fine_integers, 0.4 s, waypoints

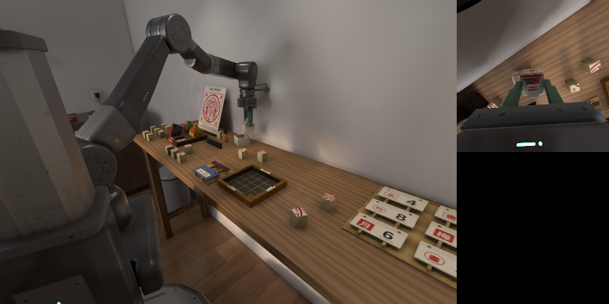R 380 -592 113, -1 1 -100, -99 16 1, 48. Base. Camera -484 -179 396, 86 -31 -41, -36 -93 -6
38011,-59197,11300,20331,-23909,-190,4768,0,0,0

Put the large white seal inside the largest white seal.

41293,-59199,11382,21394,-23042,-4,3770,16,19,0
